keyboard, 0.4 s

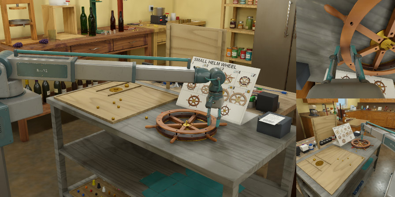R 307 651 1489, 0 100 0, -90 0 43, 27. Camera 703, 0 33 94, 100 0 0

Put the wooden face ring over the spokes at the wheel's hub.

> f10 x9
